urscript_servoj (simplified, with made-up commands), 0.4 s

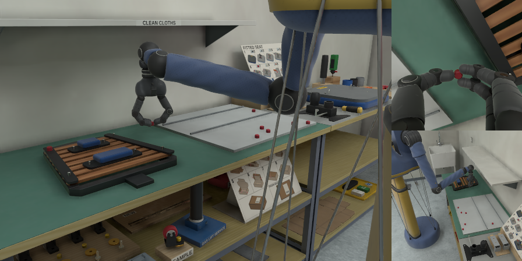R joints 6 14 1 100 39 -111 -69, 650 -429 836, -1 0 -100, 87 49 -1, 6, tips 0 -16 158, 15 14 160, -15 12 160. Torso joints 924. Base. Camera 82 763 1199, 30 -91 -28, -95 -32 0
servoj([0.1017, 0.2360, 0.0253, 1.7417, 0.6789, -1.9338, -1.2125])
rq_move(244)
set_thumb([0.000, -0.016, 0.158])
set_index([0.015, 0.014, 0.160])
set_middle([-0.015, 0.012, 0.160])
set_torso([0.924])
set_base([0.000, 0.000, 0.0000])

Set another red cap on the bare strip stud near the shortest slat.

servoj([0.2597, 0.1944, -0.0292, 1.5648, 0.6640, -1.8802, -1.2054])
rq_move(250)
set_thumb([0.000, -0.014, 0.158])
set_index([0.015, 0.012, 0.159])
set_middle([-0.015, 0.011, 0.159])
set_base([0.000, 0.000, -0.0004])
